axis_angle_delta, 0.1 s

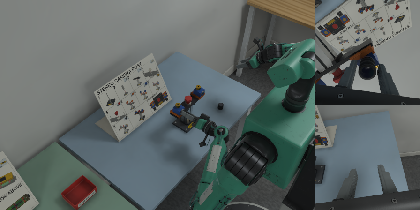R 477 -451 258, 74 7 -67, 8 -100 -1, 40. L 521 -37 175, 100 1 0, 0 74 67, 40. Base. Camera -154 943 1444, 46 -53 -71, -75 -66 0

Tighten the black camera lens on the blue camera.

right position: 0.0 0.0 0.0
left position: -0.1 0.0 0.0; rotation: -1.00 -0.02 0.00 26.3
base: 0.0 0.0 0.0
